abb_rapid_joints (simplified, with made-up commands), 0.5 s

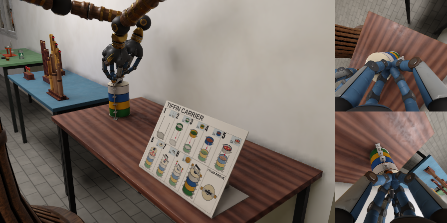R joints 36 94 -122 118 65 -35 25, 589 -19 227, 17 41 -90, 34 83 44, 0, tips 0 -8 176, 10 2 179, -1 10 179, -11 0 180. L joints 7 74 -93 55 85 -104 -74, 708 43 222, -36 25 -90, 56 83 1, 10, tips 0 17 178, 10 1 179, 1 -13 178, -6 1 174. Torso joints 402. Base. Camera -442 -1136 581, 75 57 -34, 60 -80 0
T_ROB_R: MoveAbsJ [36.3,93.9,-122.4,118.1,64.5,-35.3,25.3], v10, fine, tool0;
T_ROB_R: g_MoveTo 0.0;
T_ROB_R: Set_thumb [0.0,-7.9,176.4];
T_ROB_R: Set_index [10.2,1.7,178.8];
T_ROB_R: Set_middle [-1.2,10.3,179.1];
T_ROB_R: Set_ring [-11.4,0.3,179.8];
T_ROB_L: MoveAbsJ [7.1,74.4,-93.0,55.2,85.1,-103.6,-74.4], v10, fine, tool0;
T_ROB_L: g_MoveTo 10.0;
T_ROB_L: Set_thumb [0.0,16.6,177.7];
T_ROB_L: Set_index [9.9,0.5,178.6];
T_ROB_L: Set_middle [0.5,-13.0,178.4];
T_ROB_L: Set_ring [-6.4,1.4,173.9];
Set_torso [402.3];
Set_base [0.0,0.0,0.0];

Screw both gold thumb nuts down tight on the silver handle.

T_ROB_R: MoveAbsJ [37.5,80.5,-115.2,123.7,42.0,-63.5,68.7], v150, fine, tool0;
T_ROB_R: Set_thumb [0.0,0.6,171.6];
T_ROB_R: Set_index [-9.8,-0.2,166.8];
T_ROB_R: Set_middle [-0.8,-8.9,167.6];
T_ROB_R: Set_ring [9.0,0.2,167.3];
T_ROB_L: MoveAbsJ [6.9,74.1,-93.1,54.6,85.1,-103.5,-74.9], v10, fine, tool0;
T_ROB_L: g_MoveTo 0.0;
T_ROB_L: Set_thumb [0.0,15.0,176.9];
T_ROB_L: Set_index [5.2,-1.1,176.1];
T_ROB_L: Set_middle [0.3,-8.7,176.3];
T_ROB_L: Set_ring [-9.8,-1.1,175.9];
Set_torso [404.1];
Set_base [0.0,0.1,0.0];
